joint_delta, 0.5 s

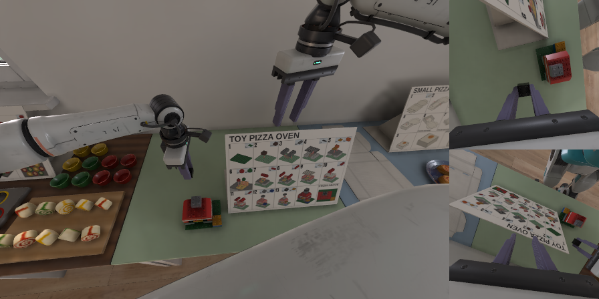R joints 123 62 -104 110 -71 99 -132, 399 -301 317, -1 0 -100, 1 100 0, 44. L joints 88 11 -98 86 -92 81 -34, 455 0 120, 1 0 -100, -94 34 -1, 30. Torso joints 357. Base. Head -20 50. Camera 142 -26 582, 61 -22 -77, -34 -94 0

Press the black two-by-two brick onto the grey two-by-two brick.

R500500500500500500500500 L526524493698502508718488 B500500500 E501500
